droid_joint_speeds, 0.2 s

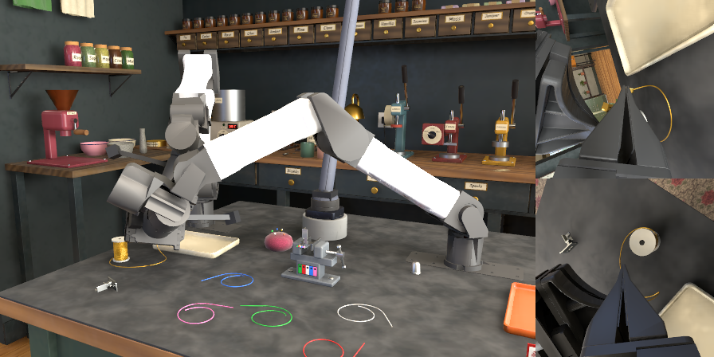R joints 30 -24 144 37 109 -107, 326 -257 937, 49 -10 -87, -66 -69 -29, 0. L joints 50 59 55 35 31 21, 285 -208 907, -49 -75 -44, 43 23 -87, 1. Camera 975 381 1179, -87 -47 -18, -47 88 0

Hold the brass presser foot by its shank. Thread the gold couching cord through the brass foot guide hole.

[-0.11, 0.05, -0.07, -0.18, 0.08, -0.17, 1.00, 0.03, 0.03, -0.05, 0.26, -0.10, -0.05, 1.00]
